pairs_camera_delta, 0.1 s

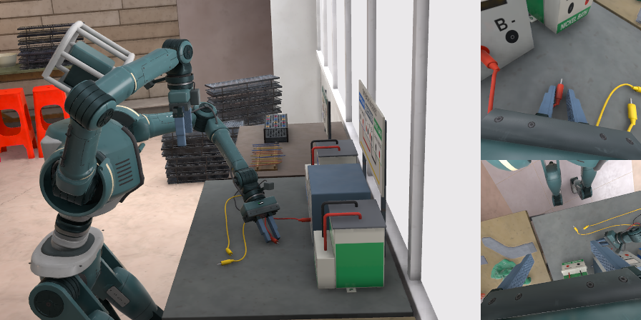R -140 -65 1585, 6 95 31, 6 -31 95, 110. L 96 234 1909, 38 84 -38, -88 20 -43, 22. Base. Camera 1638, -6 -95 -31

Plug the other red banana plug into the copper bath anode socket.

R: position x=+0 y=+0 z=+0 | L: position x=+2 y=+1 z=+2 rotation rx=+0.2 ry=-0.1 rz=-0.1 grip=-22 | base forward=+0 left=+0 turn_left=+0.0
